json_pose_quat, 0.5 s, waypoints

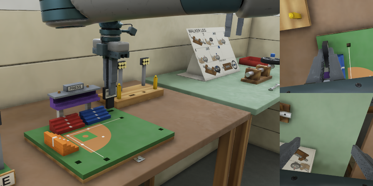R 472 -501 266, 0 0 -100, 0 100 0, 128. L 614 162 96, 0 0 -100, -100 9 0, 11. Base. Camera -18 803 367, 59 -75 -29, -78 -63 4
{"right": {"position": [0.472, -0.501, 0.266], "rotation": [0.001, 0.000, -1.000, -0.001], "gripper": 0.128}, "left": {"position": [0.614, 0.162, 0.096], "rotation": [0.000, 0.675, -0.738, -0.001], "gripper": 0.011}, "base": [0.000, 0.000, 0.000]}

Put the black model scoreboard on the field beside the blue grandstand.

{"right": {"rotation": [0.000, 0.000, -1.000, 0.000]}, "left": {"position": [0.613, 0.162, 0.088], "rotation": [0.000, 0.678, -0.735, -0.001], "gripper": 0.000}, "base": [0.000, 0.000, -0.001]}
